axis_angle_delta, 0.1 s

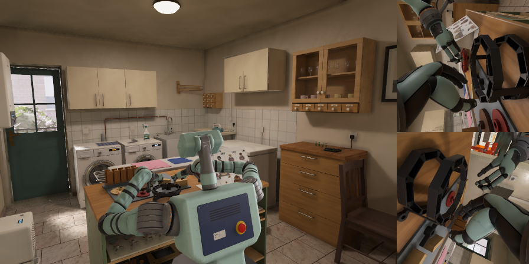R 643 -123 994, 81 -13 -57, 16 99 0, 34, tips 13 16 104, 18 62 105, 4 63 106. L 632 32 994, 72 -8 -69, -10 97 -22, 35, tips 12 -16 104, 18 -63 105, 3 -63 105. Base. Camera -681 493 1474, 86 -50 -12, -50 -87 -1

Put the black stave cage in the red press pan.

right position: 0.9 -0.2 0.5; rotation: 0.00 -0.02 1.00 8.5; thumb: 0.0 0.0 0.0; index: 0.0 0.0 0.0; middle: 0.0 0.0 0.0
left position: 0.0 0.0 0.2; rotation: -0.47 0.62 -0.63 7.8; thumb: 0.0 0.0 0.0; index: 0.0 0.0 0.0; middle: 0.0 -0.1 -0.1
base: 0.0 0.0 0.0
